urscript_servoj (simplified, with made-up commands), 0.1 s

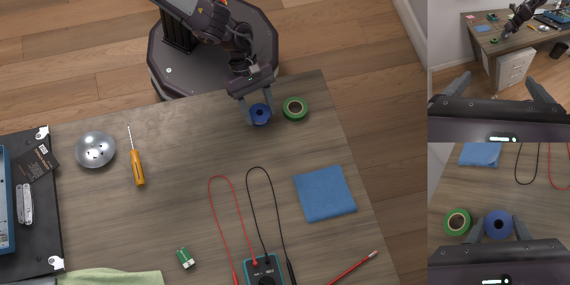R joints 22 71 -73 96 -2 -42 -70, 445 -444 800, 54 -32 -78, -51 -86 0, 53. L joints 7 69 -51 123 -20 8 -146, 345 65 958, 24 -85 -46, -97 -26 -3, 110. Torso joints 829. Camera 731 -1031 1969, -26 36 -90, 84 54 -4
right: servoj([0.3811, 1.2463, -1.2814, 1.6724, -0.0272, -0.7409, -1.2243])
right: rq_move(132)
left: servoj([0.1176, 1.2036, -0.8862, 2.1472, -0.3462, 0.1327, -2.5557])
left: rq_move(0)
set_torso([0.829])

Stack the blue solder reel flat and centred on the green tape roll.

right: servoj([0.3821, 1.2522, -1.2787, 1.6788, -0.0320, -0.7423, -1.2214])
right: rq_move(155)
